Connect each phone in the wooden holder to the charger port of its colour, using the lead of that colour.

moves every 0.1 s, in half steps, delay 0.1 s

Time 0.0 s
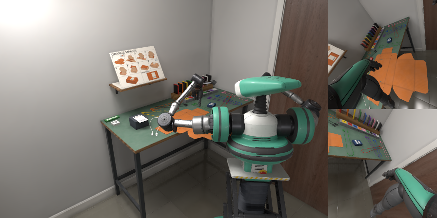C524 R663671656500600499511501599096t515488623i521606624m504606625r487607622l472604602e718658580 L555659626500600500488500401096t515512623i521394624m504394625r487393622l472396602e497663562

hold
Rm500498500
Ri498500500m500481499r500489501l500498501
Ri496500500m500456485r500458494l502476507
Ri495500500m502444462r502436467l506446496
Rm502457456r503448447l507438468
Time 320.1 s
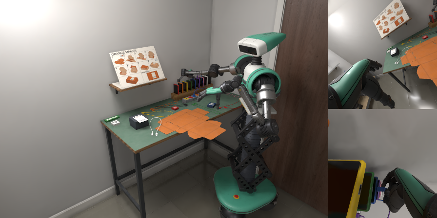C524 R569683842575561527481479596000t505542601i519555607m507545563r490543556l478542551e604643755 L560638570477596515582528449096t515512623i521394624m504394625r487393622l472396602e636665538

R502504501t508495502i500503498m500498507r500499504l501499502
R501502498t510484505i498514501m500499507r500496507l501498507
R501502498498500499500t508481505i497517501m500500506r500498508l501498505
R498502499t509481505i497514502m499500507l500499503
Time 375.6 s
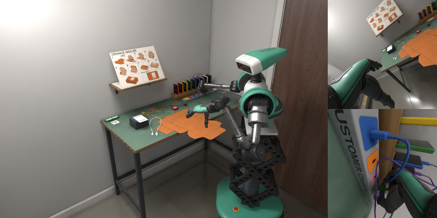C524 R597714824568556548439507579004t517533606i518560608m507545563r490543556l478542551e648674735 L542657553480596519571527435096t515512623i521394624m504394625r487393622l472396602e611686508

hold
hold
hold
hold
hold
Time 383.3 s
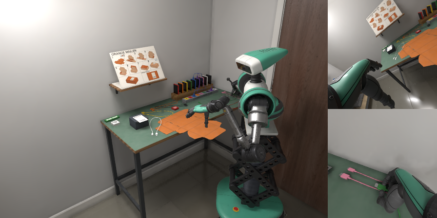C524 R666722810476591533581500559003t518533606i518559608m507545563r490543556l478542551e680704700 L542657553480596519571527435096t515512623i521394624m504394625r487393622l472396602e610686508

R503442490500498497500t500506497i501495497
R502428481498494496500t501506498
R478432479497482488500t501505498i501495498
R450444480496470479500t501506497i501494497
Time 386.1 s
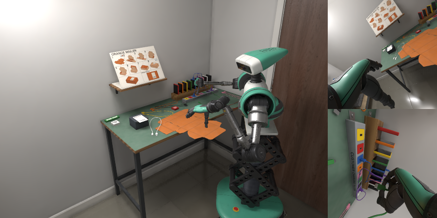C524 R582686787563540566428500569004t518533606i518559608m507545563r490543556l478542551e654668739 L543657553480596519571527435096t515512623i521394624m504394625r487393622l472396602e611686508

Rt500504498r500500501l500500501
hold
B500500499
B500500489
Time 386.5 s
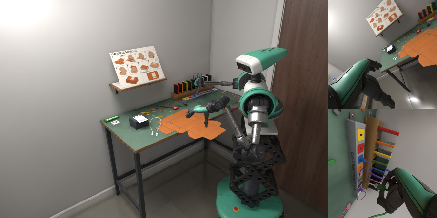C524 R583686787563540566428500569004t517533606i518560608m507545563r490543557l478542551e654668739 L542657553480596519571527435096t515512623i521394624m504394625r487393622l472396602e611686508

B500500472
B500500455
B500500449
B500500454
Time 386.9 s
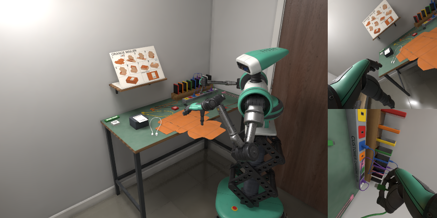C524 R602686794570540559436500577004t517533606i518560608m507545563r490543557l478542552e668668738 L536657566482596521564527428096t515512623i521394624m504394625r487393622l472396602e599686514

B500500468
hold
hold
hold
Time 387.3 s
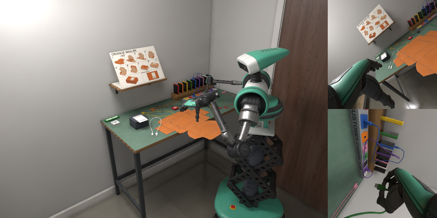C524 R612686796573540555440500580004t517533606i518560608m507545563r490543557l478542552e675668737 L534657573483596522559527424096t515512623i521394624m504394625r487393622l472396602e593686517

hold
hold
R488516526
R473532552
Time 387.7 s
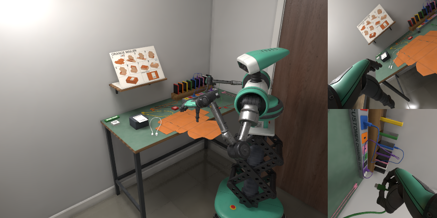C524 R611687798573540555440500580004t517533606i518560608m507545563r490543557l478542552e673669736 L534657572483596522559527424096t515512623i521394624m504394625r487393622l472396602e593686517

R461546578t501505498i501494497
R454554591t501506498
R454558588t501507498i501493496r500500499
R459558577t501508497i502492496m500500499l501500499
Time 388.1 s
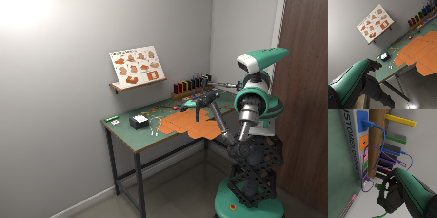C524 R603698815574540554441501581004t518533606i518559608m507545563r490543557l478542552e658674734 L534657573483596522559527424096t515512623i521394624m504394625r487393622l472396602e593686517

R468554556t501509496i502491495
R477548538t501510495i502490494
R485536524i501491495
R490524513
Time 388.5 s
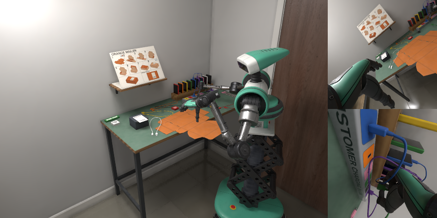C524 R597708824574540554441500580003t518534606i519559608m507545563r490543556l478542551e645675730 L534657572483596522559527424096t515512623i521394624m504394625r487393622l472396602e593686517

R495512506t501508496i501492496
Rt500505498i500495498r499501500
R500498500499498502500t500504498
Rm500500501
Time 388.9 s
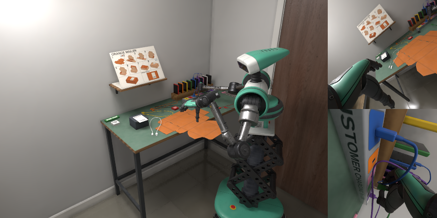C524 R597709825573541555440500580004t518533606i518559608m507545563r490543556l478542551e644675730 L534657572483596522559527424096t515512623i521394624m504394625r487393622l472396602e593686517

Rl500500501
hold
hold
hold
R505506504501510498500t500506497i501494497
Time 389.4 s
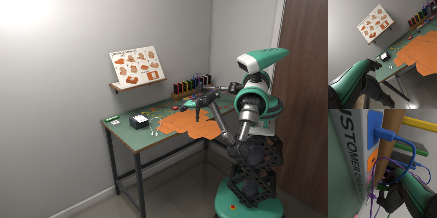C524 R597709825573541555440500580004t518533606i518559608m507545563r489543556l478542551e644675730 L534657572483596522559527424096t515512623i521394624m504394625r487393622l472396602e593686517

R508514506501518498500
R503512502500514500500m500500499
R500510500
R500508500l500500499
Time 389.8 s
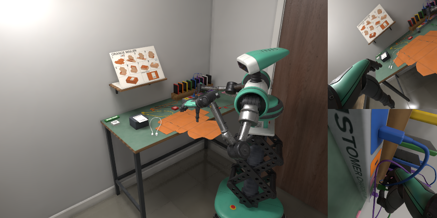C524 R598712825578541548447500585004t517533606i518559608m507545563r489543556l478542551e637673728 L534657572483596522559527424096t515512623i521394624m504394625r487393622l472396602e593686517

R501508498
R500506500
R498506499
hold
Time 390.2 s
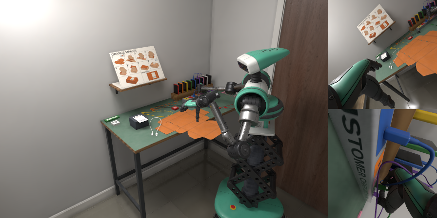C524 R598713825577541549447500585004t517533606i518559608m507545563r489543556l478542551e636674728 L534657572483596522559527424096t515512623i521394624m504394625r487393622l472396602e593686517

R498504499t501508497i501493496
R502504501i502492496
R503504502t502510496i502490495
Rt502511495
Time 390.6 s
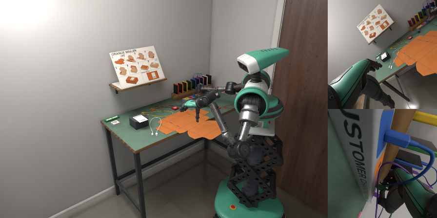C524 R598713825577541549447500585003t516534606i519559608m507545563r489543556l478542550e636674728 L534657572483596522559527424096t515512623i521394624m504394625r487393622l472396602e593686517

R503502500t503512494i502488493
Rt503513494
hold
hold
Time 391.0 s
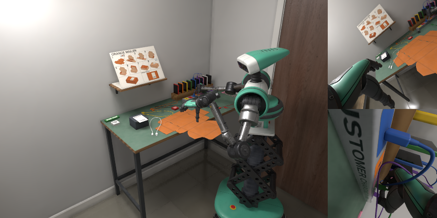C524 R598713825577541549447500585003t517534606i518559608m507545563r489543556l478542550e636674728 L534657572483596522559527424096t515512623i521394624m504394625r487393622l472396602e593686517

R502500501t503514493i503486493
R502498501502500501500t503515492i503485492
R501498498505500504500i503485491
R500500497505500506500t502516491
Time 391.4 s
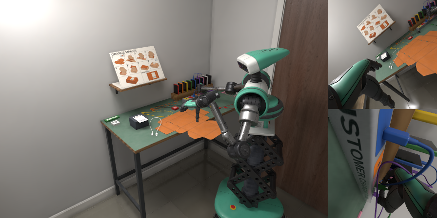C524 R598713825577541549447498585003t517534606i519559608m507545563r489543556l478542550e638674728 L534657572483596522559527424096t515512623i521394624m504394625r487393622l472396602e593686517

R498500499504500505500t502512494i502488493
R498502499502500504500t502510495i502490495r500500499
R498504499t501507497i501493497
Rt501508496i501492496
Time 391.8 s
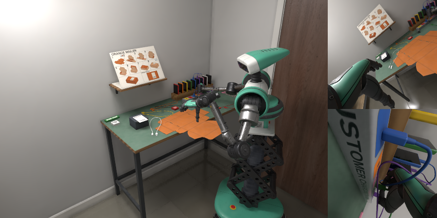C524 R598713825576542550447495585003t517534606i518559608m507545563r490543556l478542550e639675728 L534657572483596522559527424096t515512623i521394624m504394625r487393622l472396602e593686517

R500504500t502510495i502490495
R503504502t502512494i502489494
R502506501t502513493i503487493
Rt502515493i503486492
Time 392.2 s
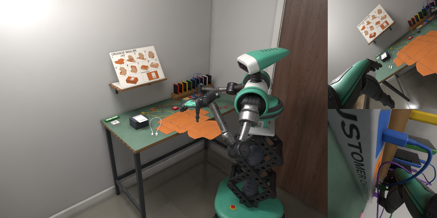C524 R598713825575543550447495585003t517534606i519559608m507545563r490543555l478542550e638675728 L534657572483596522559527424096t515512623i521394624m504394625r487393622l472396602e593686517

R500506500t503516492i503485491
hold
hold
hold
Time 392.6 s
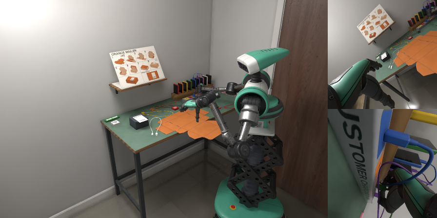C524 R598714825575543550447495585003t516534606i518559608m507545563r490543555l478542550e638675728 L534657572483596522559527424096t515512623i521394624m504394625r487393622l472396602e593686517

Rt505522486i505479485r500500501l501500501
R500506500t505526482i506476481
R500508500i506475481
R500510500t506527482
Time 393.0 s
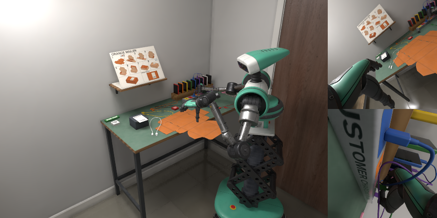C524 R598714825576542550447495585002t515535606i518559607m507545563r490543556l478542551e638675728 L534657572483596522559527424096t515512623i521394624m504394625r487393622l472396602e593686517

R500512500r500500499
R498514499
R498514499
hold
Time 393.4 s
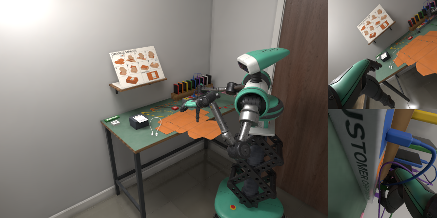C524 R598714825575542550447494585002t515535606i518559607m507545563r490543556l478542551e638675728 L534657572483596522559528424096t515512623i521394624m504394625r487393622l472396602e593686517

hold
R500514500498496499500
R500514497498494499500
R500518497498502499500
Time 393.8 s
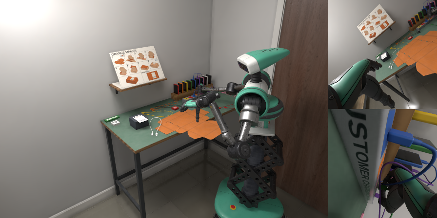C524 R598714825574542552445494583001t515535606i518559607m507545563r490543556l478542551e639676728 L534657572483596522559528424096t515512623i521394624m504394625r487393622l472396602e593686517

R500520500498512499500
R498522499498508499500
R497524498498498499500
R500524497498494499500
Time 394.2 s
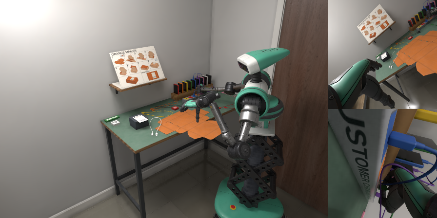C524 R598715825576542549449494586001t513536606i518559607m507545563r490543556l478542551e635674727 L534657572483596522559528424096t515512623i521394624m504394625r487393622l472396602e593686517

hold
hold
hold
hold
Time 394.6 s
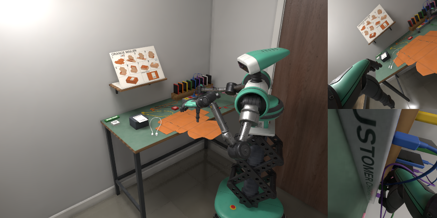C524 R598716825576542550447494585001t514536606i518559607m507545563r490543556l478542551e636675727 L534657572483596522559528424096t515512623i521394624m504394625r487393622l472396602e593686517

R500510500i506475482
R502506501t506518490i504482488m500500503r500499502l500500501
R502502501t504502498i501498497m500499506r500499503l501498505
R503502500t503490501i499510500m500499510r500498508
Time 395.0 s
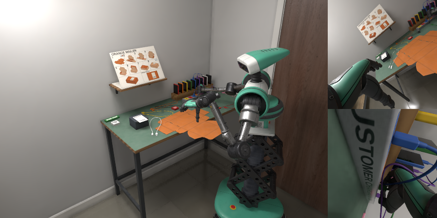C524 R598716825576542550447494585002t515535606i518559607m507544565r490542558l478541552e637675727 L534657572483596522559527424096t515512623i521394624m504394625r487393622l472396602e593686517

R503500500t502489501i498512500m499499509r500499505l501498507
R498498499t502487502i498512501
R489492492t500494500i499505500r500500502l500499502
R476486479498498499500t500502499i500497500m500500501r500499503l500500501
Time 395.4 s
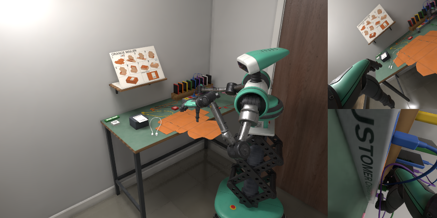C524 R597715824576542550447495585020t517522607i517572607m506543574r490541563l479539559e637675727 L534657573483596522559527424096t515512623i521394624m504394625r487393622l472396602e593686517

R462468461495492496500t500508498i501494499m500500499r500499502
R455450444495488494500t500502500i500499501m501500500r500499502
R467432428495490494500t500502499i500497499
R484424418495492494500t501509497i502489496m500500498r500500498l501501498e545502516
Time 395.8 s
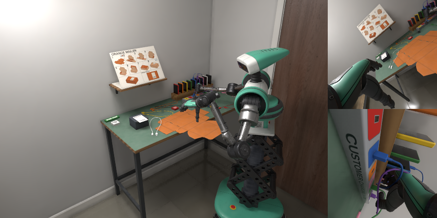C524 R589706814573542554441499581014t517527606i517568608m507543574r490540566l478539559e642677728 L534657573483596522559527424096t515512623i521394624m504394625r487393622l472396602e593686517

R503422417496494492500t500499500i500499500m500500501r500500501l501500500
R517430420496494489500t501505499i501494499m500500499r500500499l500500499
R530452443488490479500t500495502i499506503m500500502r500500501l500500501
R538474466481484466500l500500501
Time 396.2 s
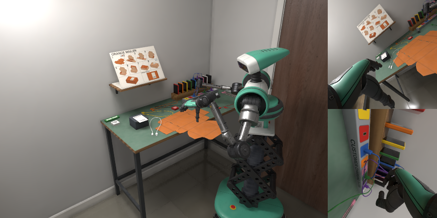C524 R591692798573538557436508576007t518531605i518562606m507543573r490540565l479539559e653676732 L534657572483596522559527424096t515512623i521394624m504394625r487393622l472396602e593686517

R542490481475478456500
R544498488473476452500
R546498489474476451500
R546498489474476451500
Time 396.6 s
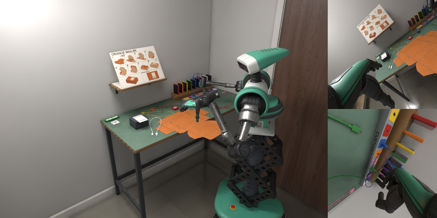C524 R600690795573524564433543560013t517527606i517567608m506543575r490540566l479539560e662672735 L534657573483596522559527424096t515512623i521394624m504394625r487393622l472396602e593686517

R544498488473474452500
R544498488473474452500
R545498486473476452500
R545498486473476452500
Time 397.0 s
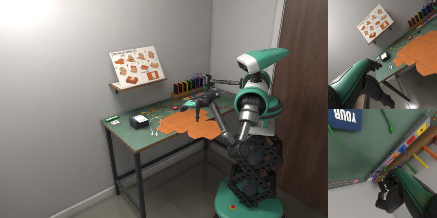C524 R609689793566512574445575537013t517527606i517567608m506543575r490540566l479539560e671666738 L534657572483596522559527424096t515512623i521394624m504394625r487393622l472396602e593686517

R544498485474472455500
R543498482472472457500
R541498478471470458500
R538498476470470460500
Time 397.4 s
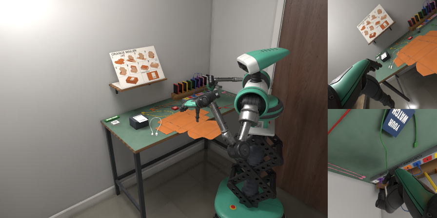C524 R618689789551509585467594510013t517527606i517567608m506543575r490540566l479539560e680656739 L534657572483596522559527424096t515512623i521394624m504394625r487393622l472396602e593686517

R539496474467470460500
R538496476468470459500
R538496476470470460500
R538498476470470460500
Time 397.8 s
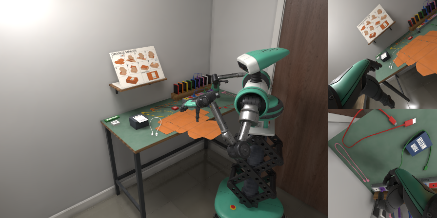C524 R625689784534516593498599484013t517527606i517567608m506543575r490540566l479539560e687643739 L534657572483596522559527424096t515512623i521394624m504394625r487393622l472396602e593686517

R538496476470470460500
R538496476467468460500
R538494476467470460500e517450488
R538494476469470462500e515454486
